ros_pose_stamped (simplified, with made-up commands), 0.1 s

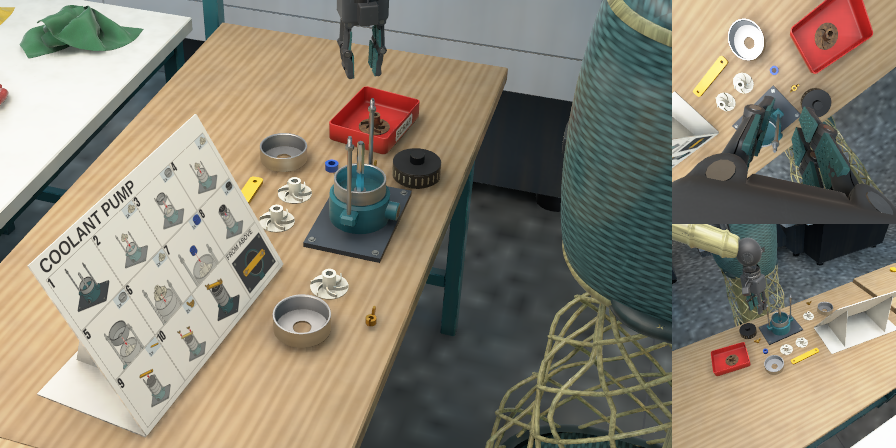R 582 -184 255, 0 -1 -100, -86 -50 0, 35. Camera 122 1357 1131, 25 -75 -61, -95 -31 0
pose: {position: {x: 0.5818, y: -0.1838, z: 0.2546}, orientation: {x: 0.867, y: -0.498, z: 0.003, w: 0.004}}
gripper: {position: 0.0354}

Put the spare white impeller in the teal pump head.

pose: {position: {x: 0.5743, y: -0.1296, z: 0.2571}, orientation: {x: 0.867, y: -0.498, z: 0.000, w: 0.001}}
